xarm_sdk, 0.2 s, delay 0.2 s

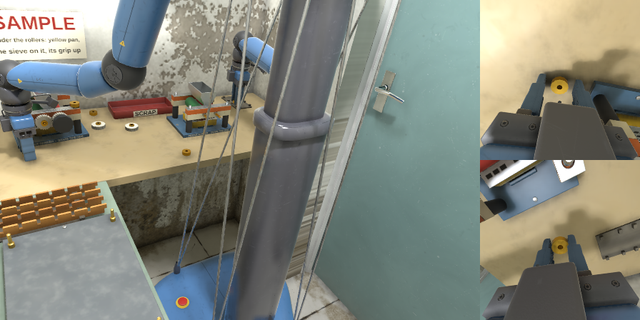R 430 -208 77, 0 0 -100, 97 -23 0, 27. L 370 516 16, 0 0 -100, 99 12 0, 46. Base. Camera -634 500 572, 70 -50 -51, -52 -85 12
right.set_servo_cartesian([430.2, -207.7, 77.3, 179.9, 0.1, 76.9])
right.set_gripper_position(240)
left.set_servo_cartesian([369.5, 516.2, 15.9, -180.0, -0.1, 96.8])
left.set_gripper_position(418)
base.move(0.0, 0.0, 0.0)

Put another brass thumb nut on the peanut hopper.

right.set_servo_cartesian([430.3, -207.8, 77.4, 179.9, 0.1, 76.9])
right.set_gripper_position(0)
left.set_servo_cartesian([369.6, 516.2, 15.5, -180.0, 0.0, 96.8])
left.set_gripper_position(78)
base.move(-0.1, 0.0, 0.0)
